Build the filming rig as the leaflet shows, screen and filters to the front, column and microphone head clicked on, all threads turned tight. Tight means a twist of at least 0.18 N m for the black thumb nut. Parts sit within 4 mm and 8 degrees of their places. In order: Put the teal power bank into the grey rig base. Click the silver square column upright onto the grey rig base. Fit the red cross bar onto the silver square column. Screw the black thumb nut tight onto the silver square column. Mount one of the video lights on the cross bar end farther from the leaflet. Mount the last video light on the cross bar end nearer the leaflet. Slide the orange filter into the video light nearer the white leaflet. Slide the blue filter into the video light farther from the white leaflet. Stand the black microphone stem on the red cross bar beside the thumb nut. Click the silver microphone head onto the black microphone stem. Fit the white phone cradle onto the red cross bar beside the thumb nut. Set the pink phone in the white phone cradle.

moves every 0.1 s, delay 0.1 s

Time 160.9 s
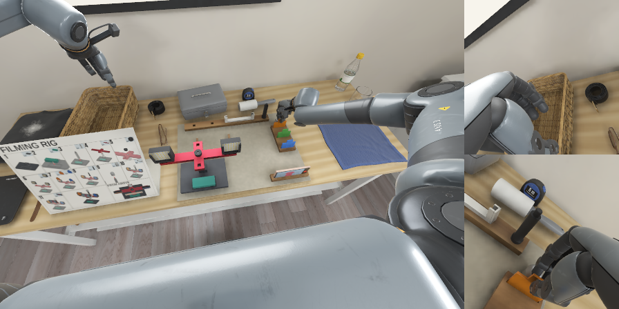C558 R561655400500600496485504599003t517537624i524557625m506556625r487540566e597557310 L398585379500600501564500423040t517482623i526425624m506425625r487460567e386529275 E490558

R500500499t500505498i500498499m500497498
R500499499t501515494i500494497m500494496r500500498
R500496500t503524489i499490495m500490493r500500497
R500492500t504526488i499488495m500488493
R500491500r500500497
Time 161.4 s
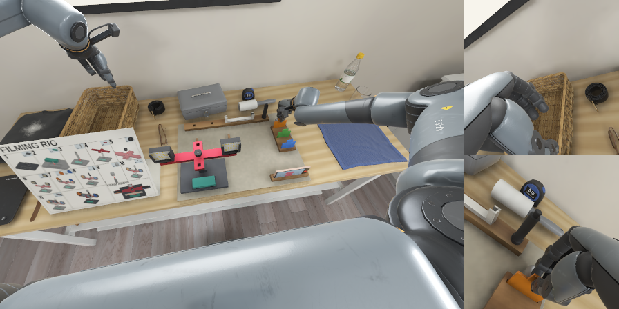C558 R561654400500600496485504599000t517540623i524555624m506555624r487541564e597556309 L398585379500600501564500423040t517482623i526425624m506425625r487460567e386529275 E490558

R500489500r500500497
R500487500
R500490500r500500497
R500496499
hold
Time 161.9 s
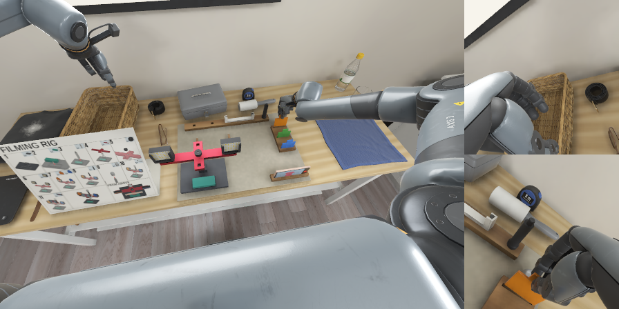C558 R561648400500600496485504599000t517540623i524555625m506554624r487541560e599553309 L398585379500600501564500423040t517482623i526425624m506425625r487460567e386529275 E490558

Rr500501498
hold
R497494499
R492485496i499487495r500501498
R482480490501499500500e505487497
R469481482
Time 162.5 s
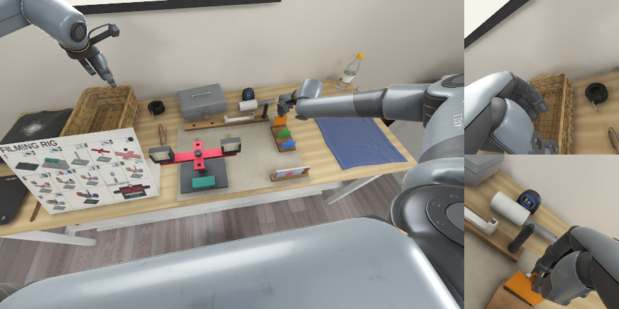C558 R558644399500600497485503599000t517540623i524555625m506554624r487542557e599551308 L398585379500600501564500423040t517482623i526425624m506425625r487460567e386529274 E490558

R461481477501500500500
R458481475
R458482476501499500500
R457482476e496495504
R457482475500499501500e494493506
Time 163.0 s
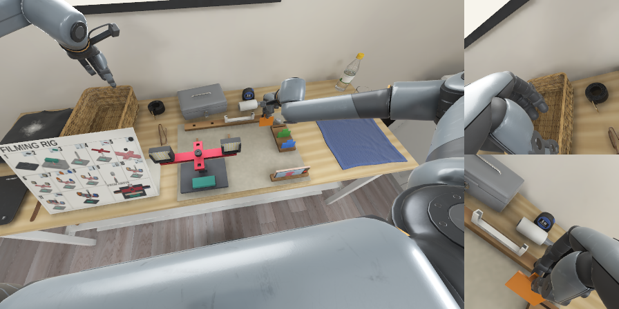C558 R537634387500600499484501599000t517540623i524555625m506554624r486542556e601547307 L398585379500600501564500423040t517482623i526425624m506425625r487460567e386529275 E490558

R457482475
R457482475501500500500
R457482476
R457482476501499501500
R457482476t504523490i499486494m500488494r500501500e482497512
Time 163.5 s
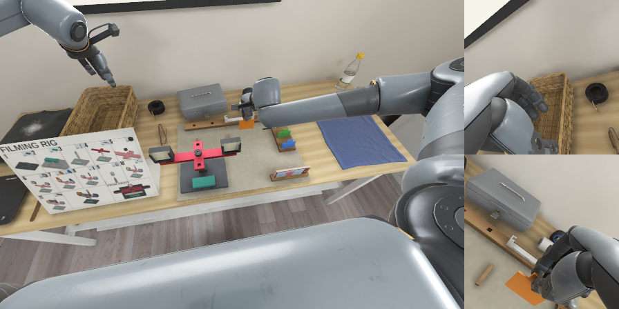C558 R513624373499600501483499599000t517540623i524555625m506554624r486542556e596546311 L398585379500600501564500423040t517482623i526425624m506425625r487460567e386529275 E490558

R457481475e478496515
R458482475501499500500e477498516
R457482476e473500515
R457482476501499500500e470499516
R458482475e468498514
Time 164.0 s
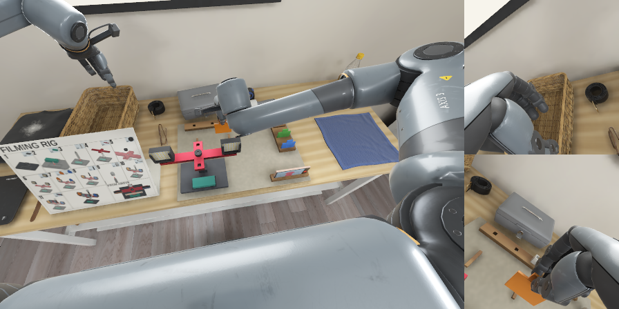C558 R489614360498600503482497598000t517540623i524555625m506554624r486543556e584545319 L398585379500600501564500423040t517482623i526425624m506425625r487460567e386529275 E490558

R458481475501500501500e466496513
R457481475501500501500e464496512
R457481476501499500500e460496509
R458483476501499500500e460496507
R458481476e459496504
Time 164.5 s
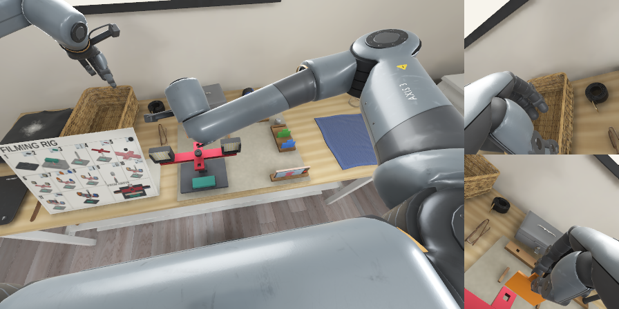C558 R465604346497600504481495598000t517540623i524555625m506554624r486543556e564544325 L398585379500600501564500423040t517482623i526425624m506425625r487460567e386529275 E490558

R458482475501499501500e458494501
R457483475502499501500 Le501497501
R460490477
R465502479
R476513485
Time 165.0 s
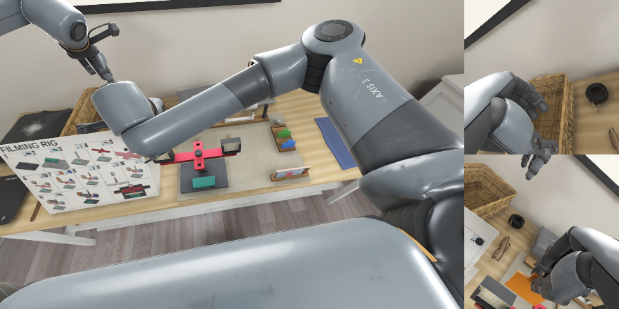C558 R442596333496600507480493598000t517540623i524555625m506554624r486543556e540540325 L398585379500600501564501423040t517482623i526425624m506425625r487460567e386529275 E490558

R489519494
R498517500
R502509501
hold
R500500499
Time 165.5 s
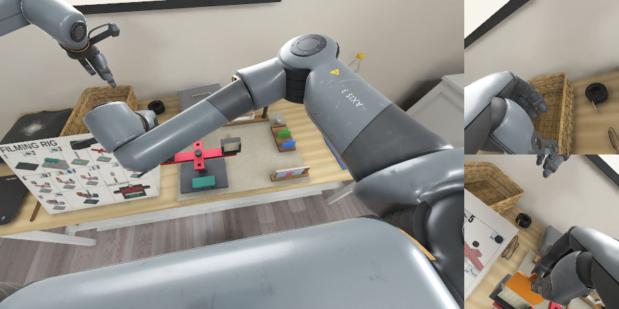C558 R437603330496600507480493598000t517540623i524555625m506554624r486543556e532545323 L398585379500600501564500423040t517482623i526425624m506425625r487460567e386529274 E490558

hold
R500501500501499501500
R501504500
R501506500
R500506500
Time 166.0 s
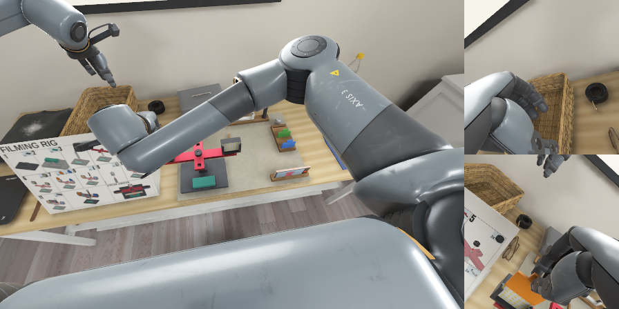C558 R437605330495600507479492597000t517540623i524555625m506554624r486543556e533545324 L398585379500600501564500423040t517482623i526425624m506425625r487460567e386529275 E490558

R500505500
R500503500
R500502500
hold
R500501500
